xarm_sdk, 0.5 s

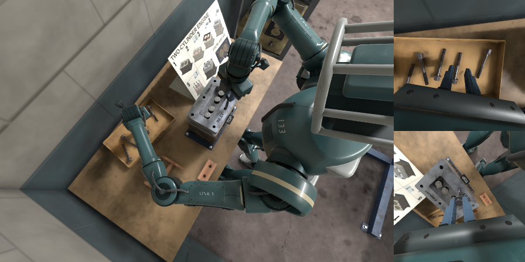R 305 1 311, 0 0 -100, -90 43 0, 16. L 631 204 74, 27 -12 -96, -36 -93 1, 25. Base. Camera 230 339 898, 17 -27 -95, -86 -52 -1
right.set_servo_cartesian([304.8, 0.7, 310.9, -179.9, 0.0, -115.4])
right.set_gripper_position(122)
left.set_servo_cartesian([631.1, 204.3, 73.8, 179.3, -17.0, -20.7])
left.set_gripper_position(197)
base.move(0.0, 0.0, 0.0)

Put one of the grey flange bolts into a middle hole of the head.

right.set_servo_cartesian([304.9, 0.0, 273.2, -180.0, -0.2, -109.7])
right.set_gripper_position(0)
left.set_servo_cartesian([631.1, 204.2, 73.8, 179.3, -17.0, -20.7])
base.move(-0.2, 0.0, 0.0)
